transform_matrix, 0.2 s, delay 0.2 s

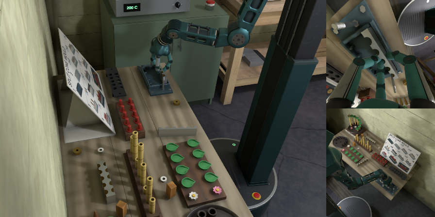R 434 -138 873, 2 4 -100, -62 78 2, 6, tips 0 -7 152, 19 11 152, -5 3 151. Base. Camera 671 1165 1741, -16 -75 -64, -99 16 6
matrix: -0.784 -0.620 0.019 0.434 -0.619 0.784 0.039 -0.138 -0.039 0.019 -0.999 0.873; gripper: 0.006; thumb: 0.000 -0.007 0.152; index: 0.019 0.011 0.152; middle: -0.005 0.003 0.151
base: 0.000 0.000 0.000

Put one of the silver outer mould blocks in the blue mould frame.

matrix: -0.784 -0.621 0.021 0.432 -0.621 0.784 0.002 -0.136 -0.018 -0.012 -1.000 0.869; gripper: 0.000; thumb: 0.000 0.007 0.144; index: 0.002 0.001 0.142; middle: 0.011 -0.006 0.140
